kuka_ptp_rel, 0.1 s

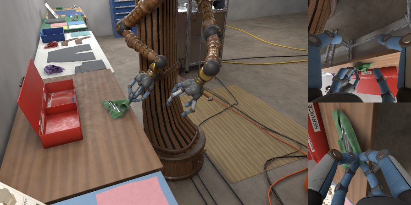R joints 10 -60 18 135 -24 -93 -22, -57 -495 909, -45 -50 -74, 87 -9 -48, 6, tips 0 -13 176, 13 -1 175, -1 12 176, -10 -1 174. L joints -50 47 -39 46 63 -87 -138, 241 -474 932, -56 -12 -82, 71 -57 -40, 119, tips 0 70 179, 70 0 179, 0 -69 179, -69 0 179. Torso joints 531. Base. Camera 654 -1505 1599, -42 75 -51, 88 47 -3

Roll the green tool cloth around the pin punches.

R: PTP_REL {A1 -0.09, A2 0.08, A3 -0.72, A4 0.23, A5 -0.78, A6 -0.62, A7 0.27}
R: GRIP(0.0)
L: PTP_REL {A1 0.10, A2 -0.04, A3 -0.01, A4 0.29, A5 -0.02, A6 -0.14, A7 0.16}
L: GRIP(119.5)
SET_torso({t1 -1.3})
